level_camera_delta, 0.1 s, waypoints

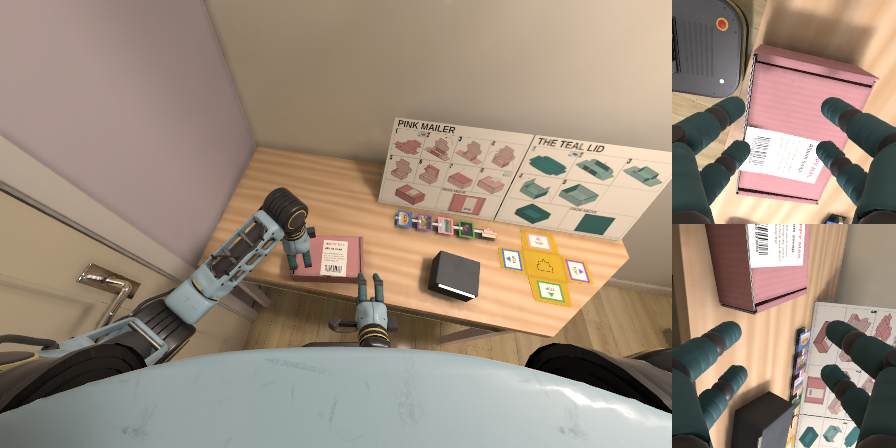R 79 620 167, 3 57 82, 2 -82 57, 58, tips 18 -37 132, 19 37 131, -19 37 131, -19 -37 131. L -97 626 270, 1 100 1, -17 -1 99, 52, tips 19 33 131, 19 -34 131, -19 -34 131, -19 33 131. Base. Head 0 60. Camera 775, 0 87 50, 100 0 0

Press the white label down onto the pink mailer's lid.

R501500500500500500499t500500500i500500500m500500500r500500500 L436477513498485501499t500500499i500501500m500501500r500500500 B500500500 E500499
